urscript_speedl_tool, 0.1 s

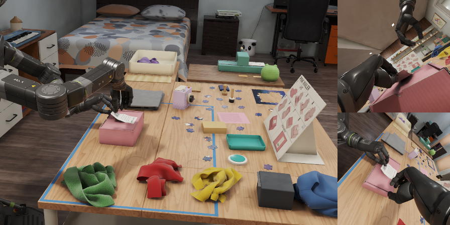R -187 605 1573, -1 100 -2, 21 2 98, 17, tips 15 28 124, 21 60 126, 4 61 125, -13 63 121, -27 68 110. L -221 671 1702, 88 47 -8, -47 88 5, 0, tips 15 -39 123, 21 -50 125, 4 -51 125, -12 -46 121, -27 -49 109. Base. Camera 1523, 2 37 93, 100 -4 0

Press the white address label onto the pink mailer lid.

speedl(in_tool([-0.029, 0.154, 0.072, 0.04, -0.01, -0.19]), a=5) # right
rq_move(229) # right
set_thumb([0.000, 0.011, 0.000]) # right
set_index([0.000, -0.015, 0.000]) # right
set_middle([0.000, -0.015, 0.000]) # right
set_ring([0.000, -0.013, 0.000]) # right
set_little([0.000, -0.020, 0.000]) # right
speedl(in_tool([0.003, 0.008, 0.002, 0.00, 0.00, 0.00]), a=5) # left
rq_move(255) # left
set_thumb([0.000, 0.000, 0.000]) # left
set_index([0.000, 0.000, 0.000]) # left
set_middle([0.000, 0.000, 0.000]) # left
set_ring([0.000, 0.000, 0.000]) # left
set_little([0.000, 0.000, 0.000]) # left
set_base([0.000, 0.000, 0.00])
